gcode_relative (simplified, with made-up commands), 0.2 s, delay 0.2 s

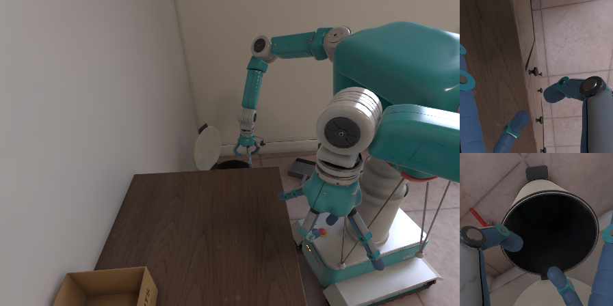R 391 -422 455, 6 -2 -100, 99 -12 6, 40, tips 0 -27 111, 96 0 109, 0 26 111, -96 0 109. L 475 332 871, 5 2 -100, -92 -40 -5, 26, tips 0 19 112, 94 0 111, 0 -20 111, -96 0 109. Camera 674 587 1278, -16 -78 -61, -96 26 -8

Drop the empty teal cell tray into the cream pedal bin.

M2
